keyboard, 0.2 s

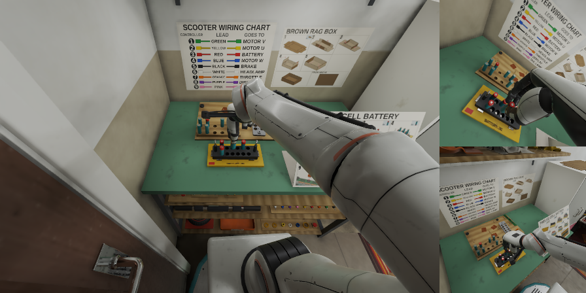R 56 488 482, 0 100 0, 1 0 100, 8, tips 22 52 176, 34 79 178, 9 82 177, -15 61 80, -31 59 73. Base. Camera 635, 0 75 66, 100 0 0

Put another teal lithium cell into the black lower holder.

> f21 x8 index 0 1 0 little 0 1 0
